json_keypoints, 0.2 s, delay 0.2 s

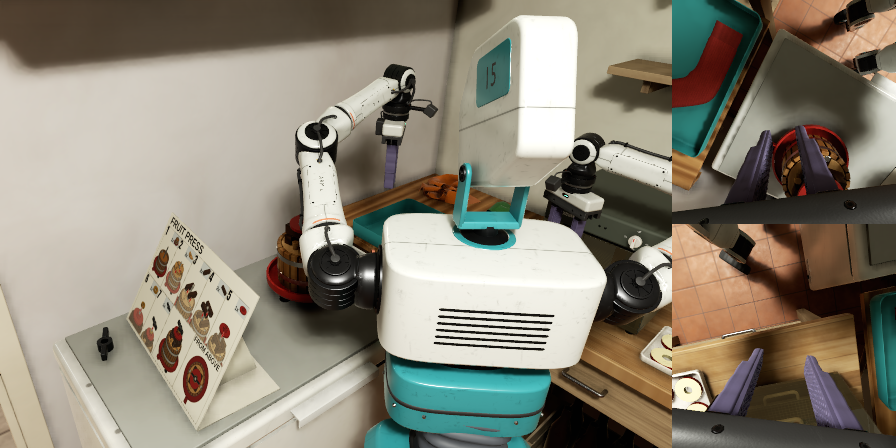R 400 -280 241, 0 0 -100, 92 40 0, 52. L 551 123 337, 0 0 -100, -99 15 0, 30. Base. Camera -677 222 861, 88 3 -47, 5 -100 4
{"right": {"points": [399.0, -279.7, 360.8, 366.6, -294.4, 240.6, 432.5, -265.6, 240.9]}, "left": {"points": [550.9, 123.3, 457.1, 526.1, 127.0, 337.2, 575.0, 119.4, 337.0]}, "base": [0.0, 0.0, 0.000]}

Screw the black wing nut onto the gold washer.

{"right": {"points": [398.7, -279.7, 360.7, 366.5, -294.4, 240.6, 432.5, -265.6, 240.9]}, "left": {"points": [529.4, 218.2, 467.5, 490.6, 215.3, 347.7, 566.9, 221.1, 347.3]}}
